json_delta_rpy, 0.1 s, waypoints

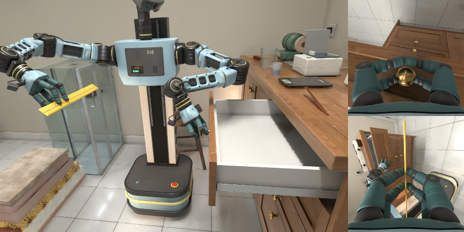R 560 -180 331, 3 76 -64, -3 -64 -77, 0, tips 19 -7 131, 19 6 131, -19 6 131, -19 -7 131. L 474 309 156, 21 52 -83, -97 2 -24, 0, tips 19 5 109, 19 -8 108, -19 -13 111, -19 12 110. Camera 1192 322 553, -91 -16 -39, -15 99 -5

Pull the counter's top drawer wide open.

{"right": {"position": {"x": 0.6, "y": 0.8, "z": 0.1}, "rotation": {"roll": 0.1, "pitch": 0.0, "yaw": 0.1}, "thumb": {"thumb_x": 0.0, "thumb_y": 13.2, "thumb_z": -6.2}, "index": {"index_x": 0.0, "index_y": -22.5, "index_z": -13.7}, "middle": {"middle_x": 0.0, "middle_y": -22.8, "middle_z": -13.9}, "ring": {"ring_x": 0.0, "ring_y": 23.6, "ring_z": -14.1}}, "left": {"position": {"x": 2.3, "y": -88.8, "z": 2.1}, "rotation": {"roll": -2.4, "pitch": -2.6, "yaw": -0.5}, "thumb": {"thumb_x": 0.0, "thumb_y": 0.0, "thumb_z": -0.8}, "index": {"index_x": 0.0, "index_y": 1.5, "index_z": -1.3}, "middle": {"middle_x": 0.0, "middle_y": 4.5, "middle_z": -3.6}, "ring": {"ring_x": 0.0, "ring_y": -4.2, "ring_z": -2.7}}}
